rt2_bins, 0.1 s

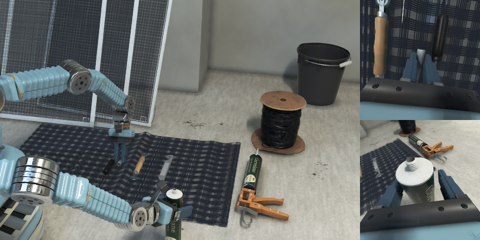R 674 193 164, 44 83 -35, 88 -47 0, 75. L 361 636 20, 4 -39 -92, -100 5 -7, 17. Camera 892 -1089 1119, -15 88 -45, 98 18 3

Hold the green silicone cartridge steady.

0 128 128 128 129 127 128 63 128 128 128 128 128 128 219
